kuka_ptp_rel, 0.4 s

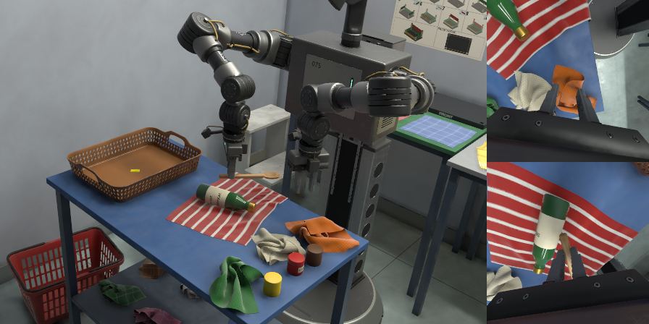R joints 109 13 -121 114 -59 7 48, 457 -115 96, 0 0 -100, -64 -77 0, 13. L joints 108 19 -109 129 -69 5 78, 400 131 132, 0 0 -100, -86 51 0, 34. Torso joints 705. Base. Camera 1591 918 947, -67 -58 -47, -68 73 7

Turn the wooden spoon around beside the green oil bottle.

R: PTP_REL {A1 1.20, A2 -2.09, A3 -1.62, A4 -1.84, A5 2.20, A6 1.33, A7 -15.67}
R: GRIP(0.0)
